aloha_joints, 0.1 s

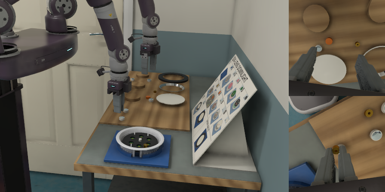R joints -49 46 37 76 1 20 55, 324 122 59, 0 1 -100, 12 99 1, 12. L joints 38 42 14 106 2 19 -50, 359 418 140, 1 -1 -100, 18 98 -1, 72. Torso joints 807. Base. Camera 718 -951 553, -25 90 -36, 96 28 4
[0.657, 0.725, 0.241, 1.851, 0.033, 0.325, -0.872, 0.77, -0.860, 0.802, 0.651, 1.329, 0.025, 0.350, 0.953, 0.13, 0.807, 0.000, 0.000, 0.000]

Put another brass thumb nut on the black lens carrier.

[0.657, 0.724, 0.241, 1.851, 0.032, 0.325, -0.872, 0.77, -0.722, 0.773, 0.657, 1.354, 0.005, 0.350, 0.707, 0.08, 0.807, 0.000, 0.000, 0.000]
